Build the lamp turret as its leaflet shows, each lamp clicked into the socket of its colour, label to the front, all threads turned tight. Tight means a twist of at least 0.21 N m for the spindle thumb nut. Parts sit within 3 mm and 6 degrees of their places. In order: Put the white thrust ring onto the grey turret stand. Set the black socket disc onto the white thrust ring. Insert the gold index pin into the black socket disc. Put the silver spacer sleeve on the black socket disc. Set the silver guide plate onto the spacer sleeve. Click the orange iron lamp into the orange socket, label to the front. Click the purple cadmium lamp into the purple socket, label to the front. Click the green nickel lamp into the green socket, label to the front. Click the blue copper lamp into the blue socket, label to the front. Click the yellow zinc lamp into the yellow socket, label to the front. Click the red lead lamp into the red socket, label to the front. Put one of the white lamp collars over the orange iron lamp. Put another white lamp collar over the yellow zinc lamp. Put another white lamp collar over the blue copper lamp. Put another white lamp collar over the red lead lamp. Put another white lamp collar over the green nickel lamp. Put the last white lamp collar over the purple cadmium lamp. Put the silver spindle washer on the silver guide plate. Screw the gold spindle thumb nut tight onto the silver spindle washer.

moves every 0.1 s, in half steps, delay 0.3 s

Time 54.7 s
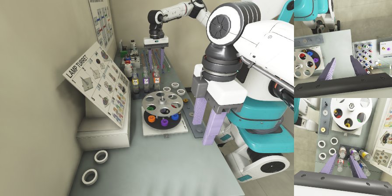C536 R512586447500600500400500492052e572514491 L537576309500600501508501400060e581536254

L504504478
L502504490
hold
hold
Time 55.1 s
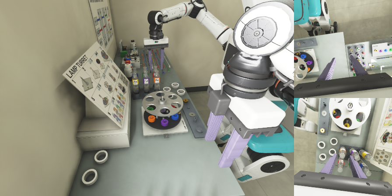C536 R512586447500600500400500493052e572514491 L539576299500600500507500400060e587542251

hold
R501520502
R501540502
R503554501
R503560501
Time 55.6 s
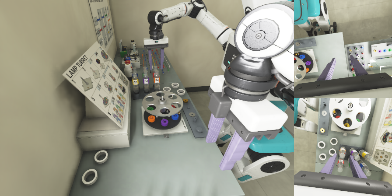C536 R512586447500600500400500493052e572515492 L539576298500600500507500400060e587542251

R503560501
R501556502e489534514
R500542500e491532513
R500526500498502501460e496516506
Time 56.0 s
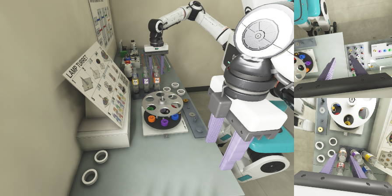C536 R512599447501600500400501493052e570519493 L539576298500600500507500400060e587542251

R499510498500502500460
R500502500501500502460
hold
R500500500500500500460
